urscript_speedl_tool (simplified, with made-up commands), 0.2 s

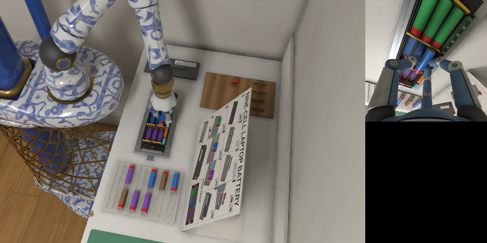R -47 1174 758, 0 100 -2, 98 -1 -18, 15, tips 0 -21 147, 9 9 144, -9 9 143. Base. Camera 1213, 2 85 53, 100 -2 0

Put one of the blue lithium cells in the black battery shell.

speedl(in_tool([0.000, 0.001, -0.032, 0.00, 0.00, 0.00]), a=5)
rq_move(180)
set_thumb([0.000, -0.057, 0.009])
set_index([0.059, 0.033, 0.013])
set_middle([-0.060, 0.033, 0.014])
set_base([0.000, 0.000, 0.00])
